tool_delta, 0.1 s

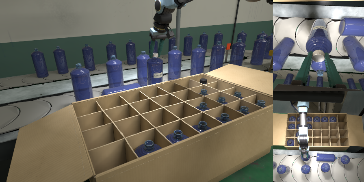R 85 179 890, -14 91 39, -94 0 -35, 32. Camera 390, -2 39 92, 100 5 0

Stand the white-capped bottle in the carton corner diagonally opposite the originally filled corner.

R499500497500500500495
